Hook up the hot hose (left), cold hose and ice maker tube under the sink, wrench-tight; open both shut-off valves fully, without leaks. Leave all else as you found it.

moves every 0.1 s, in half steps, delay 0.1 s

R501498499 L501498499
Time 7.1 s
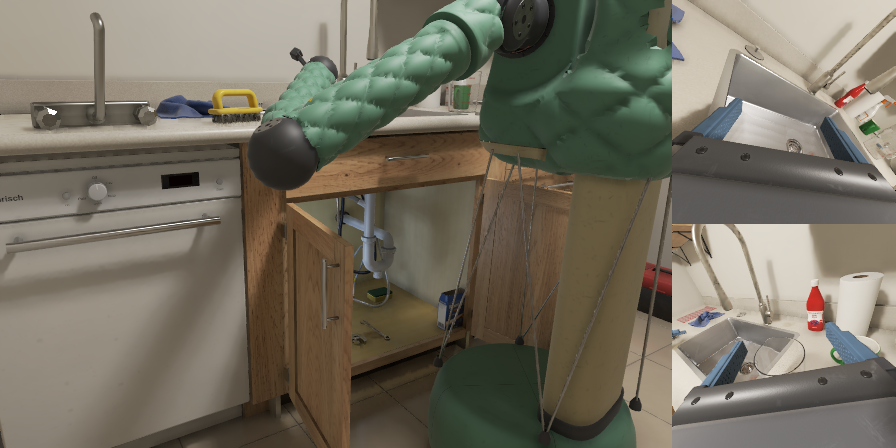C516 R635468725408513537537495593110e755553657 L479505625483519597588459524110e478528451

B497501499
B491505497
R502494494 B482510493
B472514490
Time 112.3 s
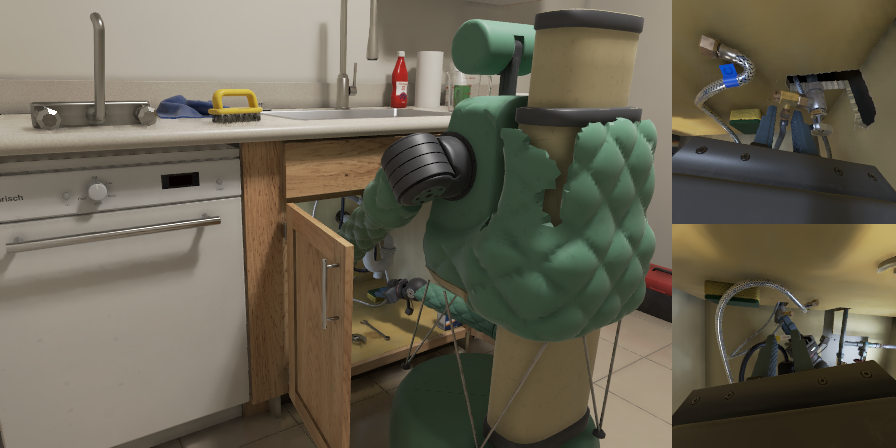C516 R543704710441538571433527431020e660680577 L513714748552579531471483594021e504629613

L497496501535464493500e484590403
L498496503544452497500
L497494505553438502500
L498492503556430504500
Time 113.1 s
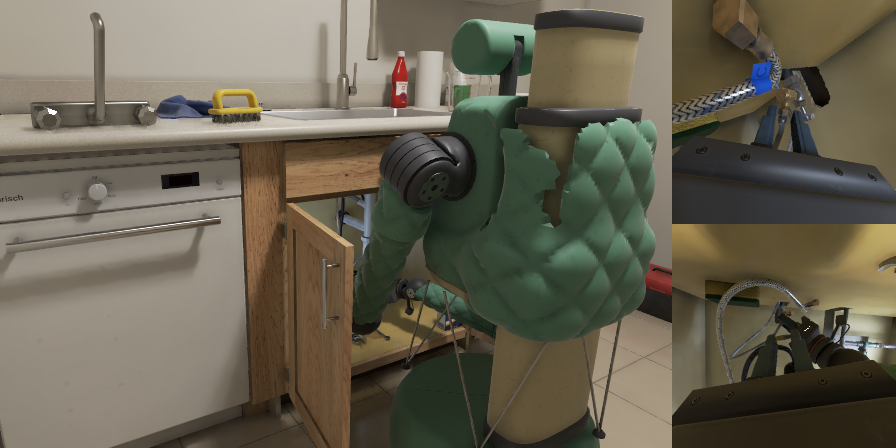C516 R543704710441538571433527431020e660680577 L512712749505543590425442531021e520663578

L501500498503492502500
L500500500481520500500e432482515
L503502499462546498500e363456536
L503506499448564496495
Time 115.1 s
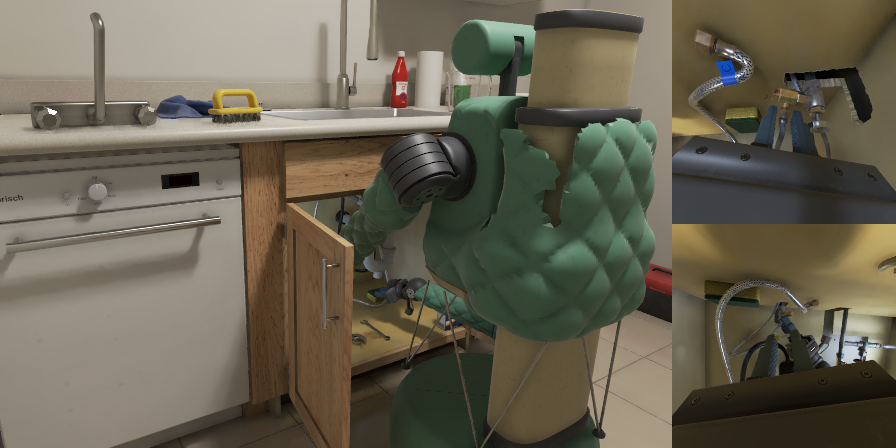C516 R543704710441538571433527431020e660680577 L513714748551577539465478591021e502633609

L498494503549446497500
L499496506556434501500
L498494503553432505500
L498488503544440505500
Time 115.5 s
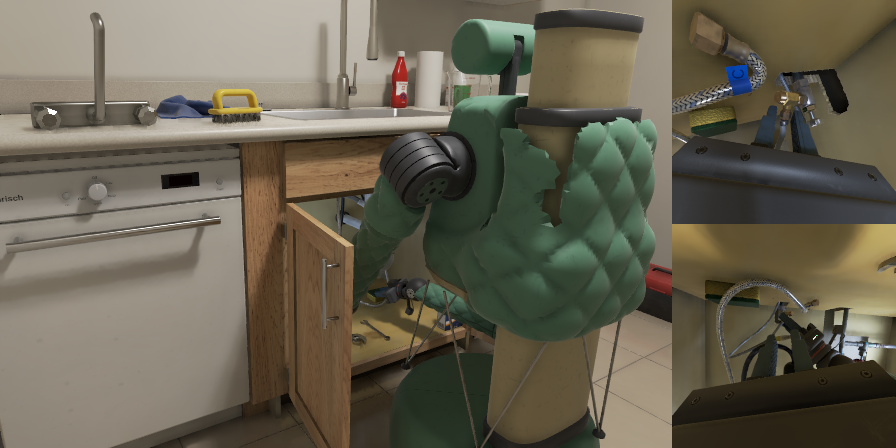C516 R543704710441538571433527431020e660680577 L513714749527557578435452558021e504653586

L498488503535448505500
L500494500526458504486
L501498498514476504500
L501498498499500502500
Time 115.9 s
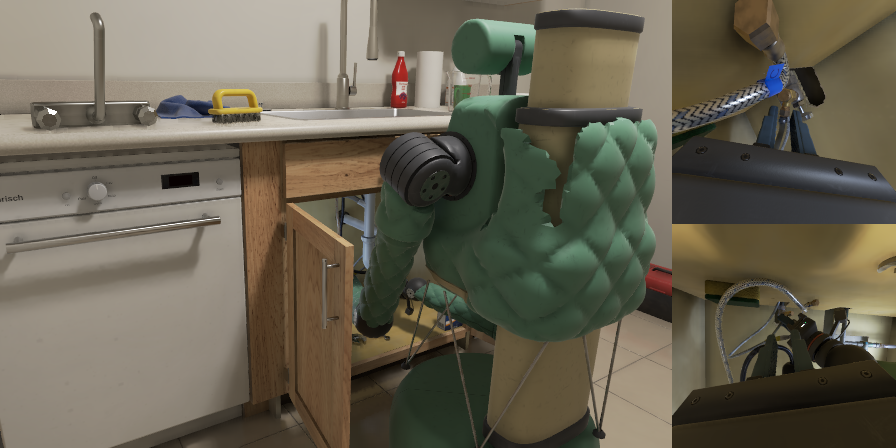C516 R543704710441538571433527431020e660680577 L512713749497539592423440523013e528664577

L502500501478528498500e407480518
L503502499459548498500
L504504498447562498495e361422574
L503506495443572498500
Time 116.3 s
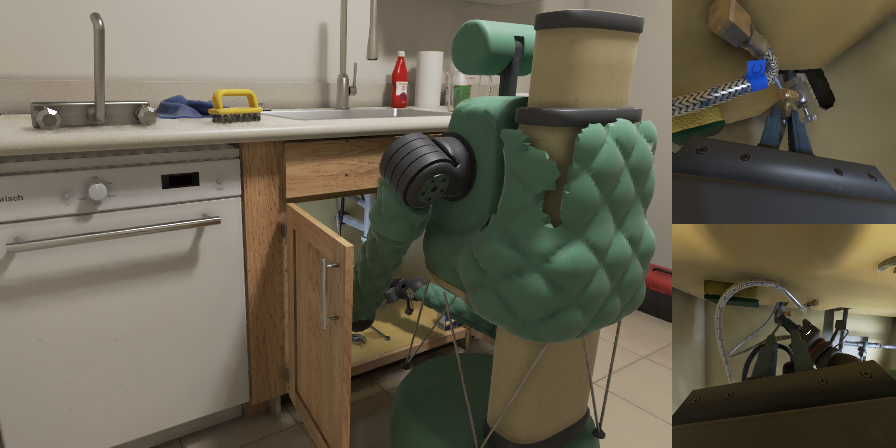C516 R543704710441538571433527431020e660680577 L513713749519556581431449551013e515661579

L503504495450564498500
L503502495459554498500
L502502497468542499500
L502500497472536499510
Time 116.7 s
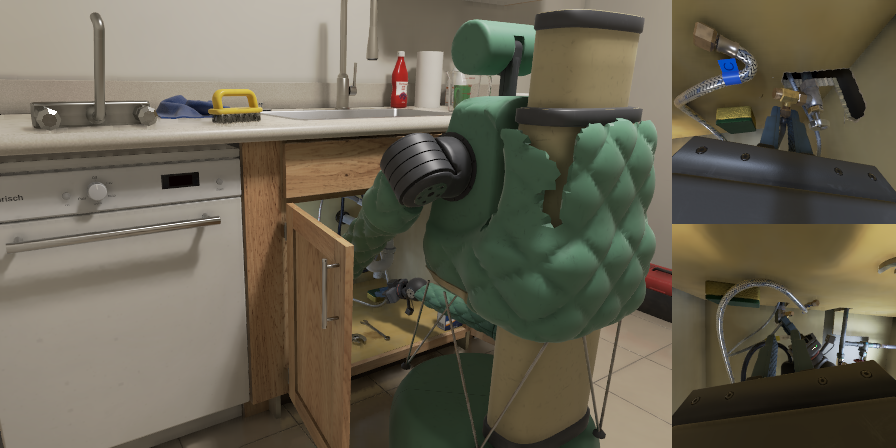C516 R544704710441538571433527431020e660680577 L514713748546575547457472586012e500641601

L502498497484520500509
L501492498500502500500
L497494498517480499500
L499494502533466497500e479584408
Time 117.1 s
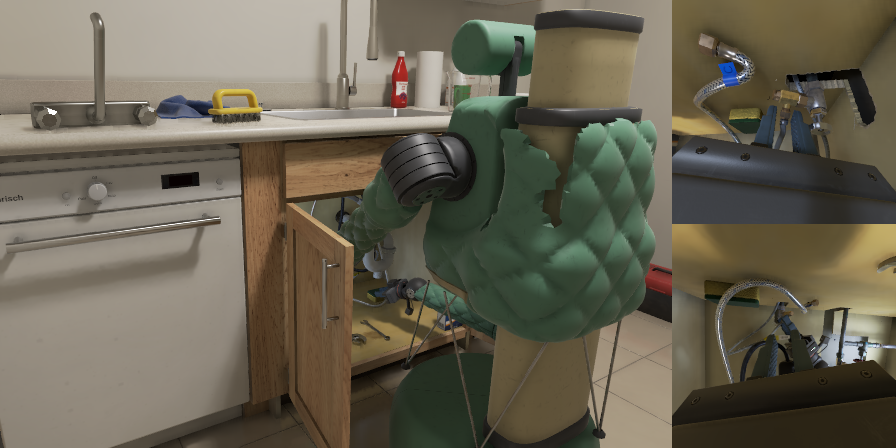C516 R543704710441538571433527431020e660680577 L514714747552579532469482594021e503629613

L499496502541456495500
L499494506550444498500
L497494505557432502500
L496492502552434503500e589590409
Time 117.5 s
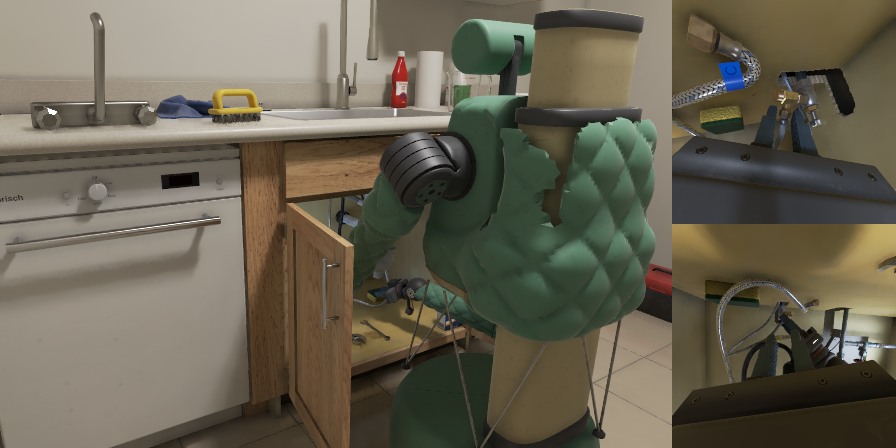C516 R543704710441538571433527431020e660680577 L513714749535563570441457568021e501648591

L498490503542444504500e623568444
L498492503534450506500e651548475
L500496500523460505486e633528490
hold
